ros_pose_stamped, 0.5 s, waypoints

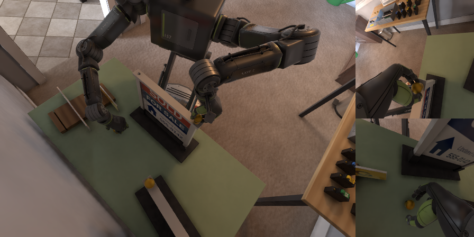R 508 -151 56, 20 -27 -94, -56 76 -34, 49, tips 15 14 124, 23 78 126, 6 78 125, -10 40 66, -21 39 59. L 441 223 381, 14 -32 -94, 42 -84 35, 23, tips 15 -24 125, 24 -63 125, 6 -62 125, -10 -43 58, -22 -41 53. Base. Camera 756 210 961, -43 -8 -90, -38 92 10
right_pose: {position: {x: 0.5081, y: -0.1513, z: 0.0562}, orientation: {x: -0.309, y: 0.935, z: -0.164, w: 0.055}}
right_gripper: {position: 0.0489}
right_thumb: {thumb_x: 0.0151, thumb_y: 0.0144, thumb_z: 0.1245}
right_index: {index_x: 0.0234, index_y: 0.0782, index_z: 0.1255}
right_middle: {middle_x: 0.0061, middle_y: 0.0784, middle_z: 0.1254}
right_ring: {ring_x: -0.0096, ring_y: 0.0401, ring_z: 0.0659}
right_little: {little_x: -0.0209, little_y: 0.0386, little_z: 0.0595}
left_pose: {position: {x: 0.4408, y: 0.2235, z: 0.3812}, orientation: {x: 0.958, y: 0.225, z: 0.031, w: 0.176}}
left_gripper: {position: 0.0234}
left_thumb: {thumb_x: 0.0148, thumb_y: -0.0242, thumb_z: 0.1245}
left_index: {index_x: 0.0238, index_y: -0.0632, index_z: 0.1254}
left_middle: {middle_x: 0.0065, middle_y: -0.0620, middle_z: 0.1254}
left_ring: {ring_x: -0.0098, ring_y: -0.0425, ring_z: 0.0577}
left_little: {little_x: -0.0219, little_y: -0.0411, little_z: 0.0525}
base: {forward: 0.0000, left: 0.0000, turn_left: 0.000}

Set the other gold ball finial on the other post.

right_pose: {position: {x: 0.5083, y: -0.1511, z: 0.0343}, orientation: {x: -0.310, y: 0.935, z: -0.163, w: 0.055}}
right_gripper: {position: 0.0216}
right_thumb: {thumb_x: 0.0151, thumb_y: 0.0269, thumb_z: 0.1235}
right_index: {index_x: 0.0235, index_y: 0.0639, index_z: 0.1246}
right_middle: {middle_x: 0.0061, middle_y: 0.0643, middle_z: 0.1245}
right_ring: {ring_x: -0.0098, ring_y: 0.0410, ring_z: 0.0662}
right_little: {little_x: -0.0206, little_y: 0.0386, little_z: 0.0595}
left_pose: {position: {x: 0.4411, y: 0.2234, z: 0.3806}, orientation: {x: 0.958, y: 0.225, z: 0.031, w: 0.175}}
left_gripper: {position: 0.0084}
left_thumb: {thumb_x: 0.0158, thumb_y: -0.0348, thumb_z: 0.1224}
left_index: {index_x: 0.0228, index_y: -0.0600, index_z: 0.1242}
left_middle: {middle_x: 0.0065, middle_y: -0.0578, middle_z: 0.1243}
left_ring: {ring_x: -0.0097, ring_y: -0.0425, ring_z: 0.0583}
left_little: {little_x: -0.0212, little_y: -0.0410, little_z: 0.0533}
base: {forward: -0.0002, left: -0.0001, turn_left: 0.000}
